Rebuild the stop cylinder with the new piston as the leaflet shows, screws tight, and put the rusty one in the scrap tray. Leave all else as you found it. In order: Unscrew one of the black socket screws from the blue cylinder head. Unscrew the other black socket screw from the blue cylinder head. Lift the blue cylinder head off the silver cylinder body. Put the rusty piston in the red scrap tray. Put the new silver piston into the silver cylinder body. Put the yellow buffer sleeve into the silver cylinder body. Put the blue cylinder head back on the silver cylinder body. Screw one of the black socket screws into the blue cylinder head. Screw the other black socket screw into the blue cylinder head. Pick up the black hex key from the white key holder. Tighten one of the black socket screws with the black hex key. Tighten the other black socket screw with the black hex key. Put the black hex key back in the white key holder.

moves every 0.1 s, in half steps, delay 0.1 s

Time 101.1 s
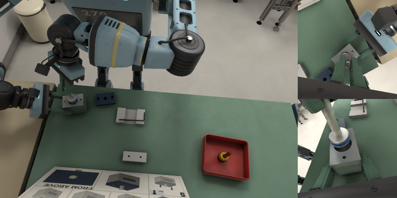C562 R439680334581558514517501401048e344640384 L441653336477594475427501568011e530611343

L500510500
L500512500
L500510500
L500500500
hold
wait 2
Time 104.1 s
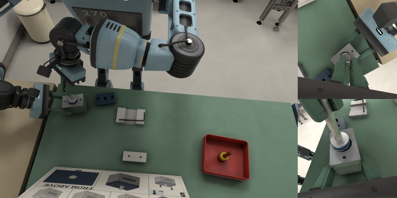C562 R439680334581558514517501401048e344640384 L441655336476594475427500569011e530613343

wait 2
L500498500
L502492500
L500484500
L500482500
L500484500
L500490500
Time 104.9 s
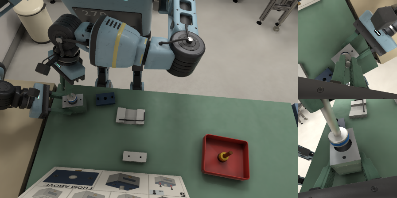C562 R439680334581558514517501401048e344640384 L441652336476594475427500569011e530612343

hold
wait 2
L500504500502502502500
L500510500
L500512500
L500510500
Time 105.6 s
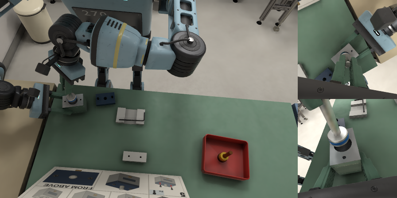C562 R439680334581558514517501401048e344640384 L441652336475594476428499569011e531612343

L500510500
L500510500
L500510500
L500512500
L500500500
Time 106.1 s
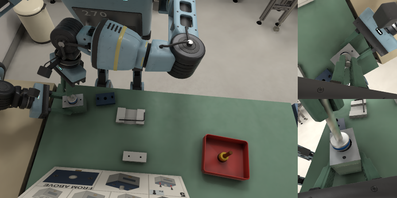C562 R439680334580558514517501401048e344640384 L441655336475594476428499569011e531614343

hold
hold
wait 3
L500492500
L500484500
L500480500
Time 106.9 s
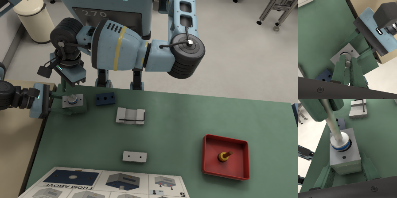C562 R439680334580558514517501401048e344640384 L441654336475594476428499569011e531614343

L500484500
L500490500
hold
hold
hold
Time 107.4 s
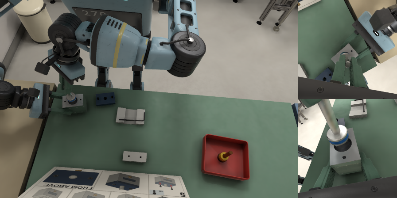C562 R439680334581558514517501401048e344640384 L441651336475594476428499569011e530612343

L500502500
L500508500500500498500
L500512502
L500510502
L500510500498500500500
L500510500
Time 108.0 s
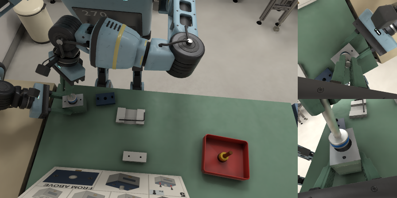C562 R439680334580558514517501401048e344640384 L441653336476594476428500569011e530613343

L500510500
L500510500
L500512500
L500500500
hold
hold
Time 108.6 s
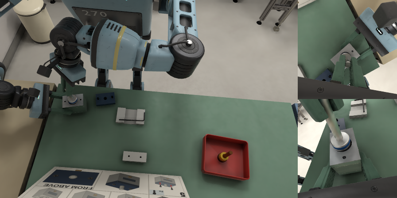C562 R439680334581558514517501401048e344640384 L441655336476594475428500569011e530614343

hold
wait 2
L500492500
L500484502
L500480500
L500484500
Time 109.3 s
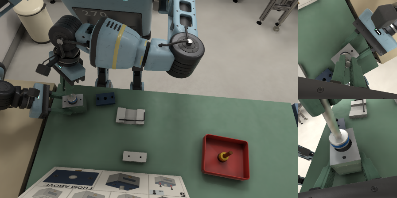C562 R439680334581558514517501401048e344640384 L441653336476594475428500569011e530613343

L500490500
hold
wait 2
L500502500
L500508500
L500510500
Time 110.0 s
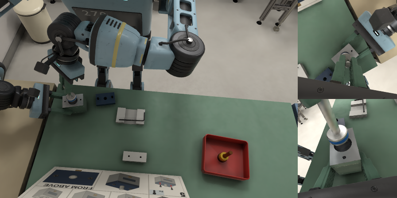C562 R439680334580558514517501401048e344640384 L441651336476594475428500569011e530612343

L500510500
L500512500
L500512500
L500510500
L500510500
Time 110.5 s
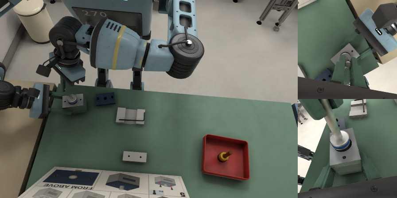C562 R439680334580558514517501401048e344640384 L441655336476594475428500569011e530614343

L500510500
L500498500500500500500
hold
L500496502
hold
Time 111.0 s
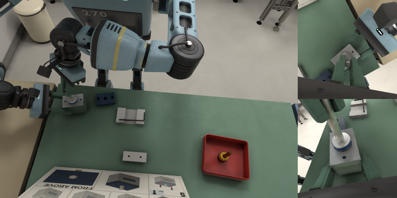C562 R439680334580558514517501401048e344640384 L441655336476594474428500569011e530615343

L500500500502500500500
hold
hold
L500494502
L500486502
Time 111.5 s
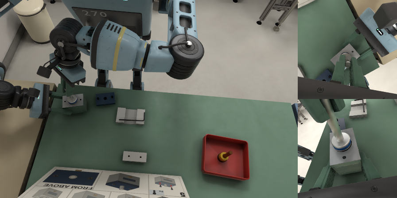C562 R439680334580558514517501401048e344640384 L441655336476594475428500569011e530615343

L500480500
L500484500
L500490500
hold
hold
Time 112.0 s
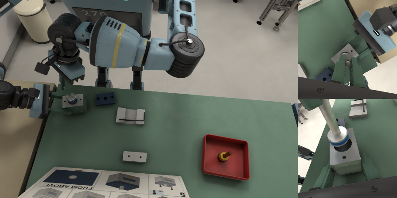C562 R439680334580558514517501401048e344640384 L441652336476594475428500569011e530613343

hold
L500504500
L500508498
L500510498
L500510498
L500512500
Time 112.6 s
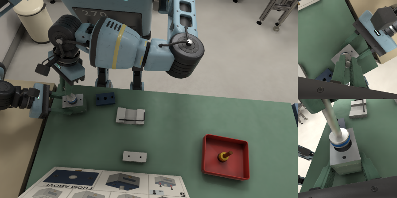C562 R439680334580558514517501401048e344640384 L441653336476594475428500569011e530614343

L500512500
L500512500
L500510500
L500510500
L500508500
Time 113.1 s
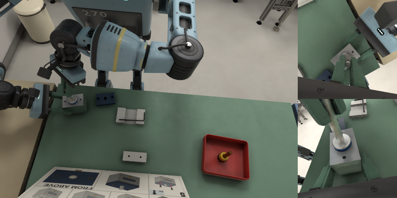C562 R439680334580558514517501401048e344640384 L441656336476594475428500569011e530616343

hold
hold
hold
L500514500
L500530500
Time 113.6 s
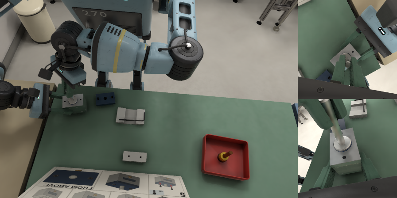C562 R439680334580558514517501401048e344640384 L441658336476594475428500569011e530616343

L500538500
L500536500
L500528500
L500518500500500500531
L502508500
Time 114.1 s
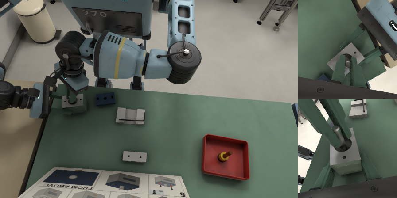C562 R439680334580558514517501401048e344640384 L441667336476594475428500569011e530622343

hold
hold
hold
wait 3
L500480500500502496500
L504460500502506494500e496468500
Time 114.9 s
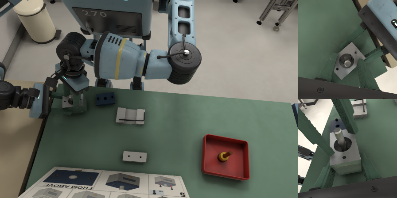C562 R439680334580558514517501401048e344640384 L441667336476594475427500569042e531622343

L524448493502510494500e518462499
L555448482502514492500e544468500
L585468469504514490500e572482505
L606488462504512492500
L614500460502512492500
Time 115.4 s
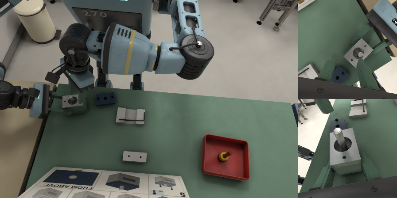C562 R439680334581558514517500401048e344640384 L452656332480596479435503576042e539615343

L616502460502512492500
L614500460504512492500
L616500458504512492500
L614500460504512492500e577496533
L614500460504512492500
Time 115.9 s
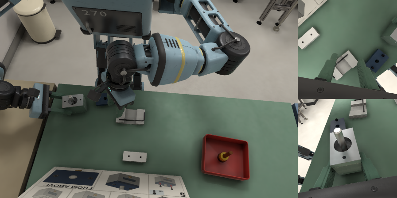C562 R439680334580558514517501401048e344640384 L484656320484597484445505583042e565617350

L616500460502512492500
L614500460502512492500
L614500460504512492500
L614500460504512492500
L616500460504512492500e535492527
